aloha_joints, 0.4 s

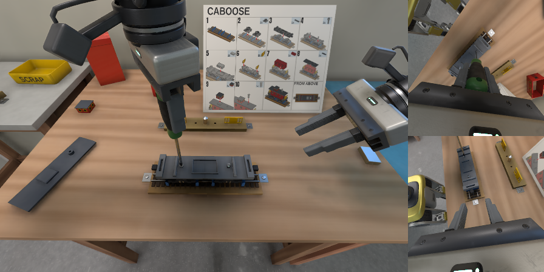R joints 20 57 -1 124 -73 92 -41, 339 -202 132, 3 71 -71, 100 -5 0, 43. L joints 105 26 -78 114 -70 100 -148, 329 49 200, 1 -2 -100, 86 51 0, 32. Torso joints 456. Base. Head 0 48. Camera 118 0 387, 67 0 -74, 0 -100 0
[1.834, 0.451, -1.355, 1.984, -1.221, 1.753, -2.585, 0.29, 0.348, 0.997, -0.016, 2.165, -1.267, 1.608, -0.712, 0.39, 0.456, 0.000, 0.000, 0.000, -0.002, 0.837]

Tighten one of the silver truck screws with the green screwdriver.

[1.845, 0.446, -1.354, 1.976, -1.211, 1.765, -2.608, 0.20, 0.349, 0.997, -0.015, 2.165, -1.267, 1.608, -0.711, 0.39, 0.455, 0.000, 0.000, 0.000, -0.002, 0.837]
